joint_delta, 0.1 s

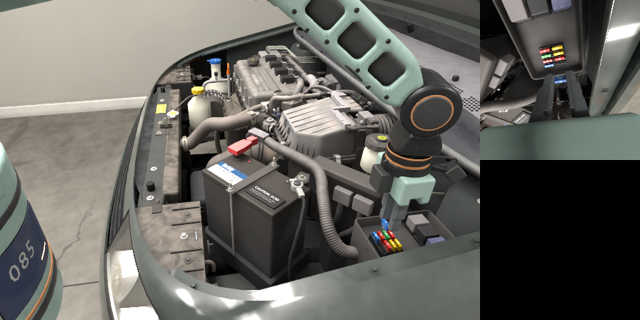R joints -17 74 -29 64 -142 -50 -16, 721 34 823, 0 0 -100, -2 -100 0, 18. Torso joints 225. Camera 414 -361 1240, 11 84 -53, 99 -15 -2

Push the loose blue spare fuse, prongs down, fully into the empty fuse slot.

R511542501456505497508495
